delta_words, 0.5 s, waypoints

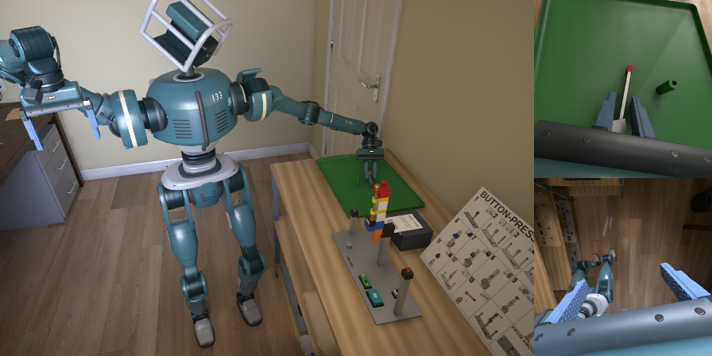R -470 369 740, 0 100 0, -92 0 -40, 110. L 420 893 1319, -4 77 -64, -100 -1 4, 22. Base. Camera 916, -2 56 83, 100 4 0

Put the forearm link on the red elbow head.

R right 0 L away 1 close 22 B500500500
